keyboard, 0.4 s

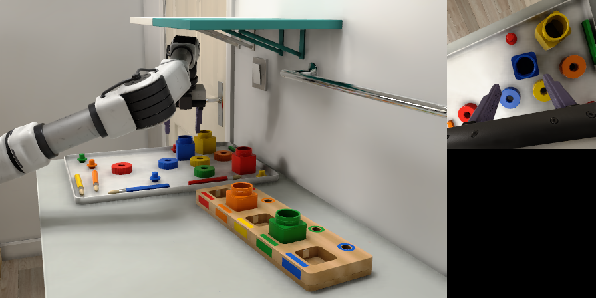R -110 305 1352, -6 97 25, 98 1 21, 72. Base. Camera 402, 0 26 97, 100 -1 0

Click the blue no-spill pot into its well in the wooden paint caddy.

> d1 f4 w23
